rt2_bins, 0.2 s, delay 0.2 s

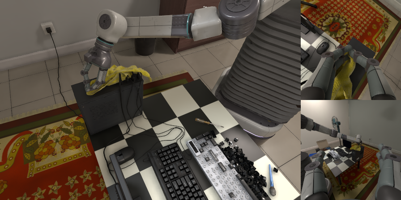R 650 -39 649, -28 96 -7, 96 29 3, 126, tips 0 -75 146, 12 74 147, -12 74 147. L 589 801 298, 6 61 -79, 99 4 11, 0, tips 0 4 146, 12 -5 147, -12 -5 147. Camera 170 1085 839, 29 -53 -80, -84 -54 5

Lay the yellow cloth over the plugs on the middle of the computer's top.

0 128 128 128 128 128 128 0 128 128 128 128 128 128 128 128 128 128 129 128 128 128 128 255 128 128 128 128 128 128 128 128 128
